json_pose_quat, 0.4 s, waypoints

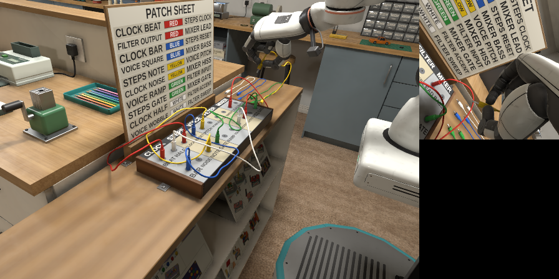R 527 -16 183, 29 -47 -84, 96 15 25, 0, tips 25 53 155, 26 78 157, 10 64 90, -15 61 80, -31 60 73. Base. Camera 245 830 421, 40 -76 -51, -87 -50 6
{"arm": {"position": [0.527, -0.016, 0.183], "rotation": [0.276, 0.649, 0.705, -0.077], "gripper": 0.000, "thumb": [0.025, 0.053, 0.155], "index": [0.026, 0.078, 0.157], "middle": [0.010, 0.064, 0.090], "ring": [-0.015, 0.061, 0.080], "little": [-0.031, 0.060, 0.073]}, "base": [0.000, 0.000, 0.000]}

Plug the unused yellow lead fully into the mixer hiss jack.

{"arm": {"position": [0.525, 0.015, 0.160], "rotation": [0.317, 0.627, 0.694, -0.157], "thumb": [0.026, 0.062, 0.150], "index": [0.028, 0.069, 0.152], "ring": [-0.015, 0.062, 0.080], "little": [-0.031, 0.059, 0.073]}}
